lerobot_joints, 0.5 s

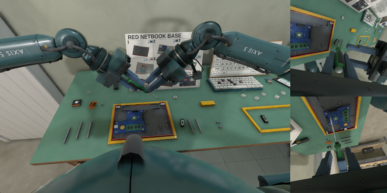R joints 84 48 -76 115 -72 63 -26, 404 -48 1032, 0 66 -75, -100 -1 0, 34. L joints 98 42 -93 114 -66 47 65, 403 -4 1035, 0 -71 -71, 0 -71 71, 22. Torso joints 375. Base. Head -5 48. Camera 108 -7 1301, 67 -6 -74, -9 -100 0
{"right_j1.pos": 84.4, "right_j2.pos": 48.5, "right_j3.pos": -76.0, "right_j4.pos": 115.5, "right_j5.pos": -71.7, "right_j6.pos": 62.6, "right_j7.pos": -26.4, "right_grip.pos": 31, "left_j1.pos": 98.0, "left_j2.pos": 42.1, "left_j3.pos": -93.4, "left_j4.pos": 114.2, "left_j5.pos": -66.2, "left_j6.pos": 47.2, "left_j7.pos": 64.8, "left_grip.pos": 20, "t1.pos": 375.1, "forward.pos": 0.0, "left.pos": 0.0, "turn_left.pos": 0.0, "pan.pos": -4.9, "tilt.pos": 48.0}

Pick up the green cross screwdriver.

{"right_j1.pos": 86.6, "right_j2.pos": 51.6, "right_j3.pos": -73.5, "right_j4.pos": 115.1, "right_j5.pos": -67.0, "right_j6.pos": 66.4, "right_j7.pos": -28.5, "right_grip.pos": 31, "left_j1.pos": 98.0, "left_j2.pos": 42.2, "left_j3.pos": -93.4, "left_j4.pos": 114.2, "left_j5.pos": -66.2, "left_j6.pos": 47.2, "left_j7.pos": 64.8, "left_grip.pos": 0, "t1.pos": 374.5, "forward.pos": -0.1, "left.pos": -0.1, "turn_left.pos": 0.0, "pan.pos": -4.8, "tilt.pos": 47.9}
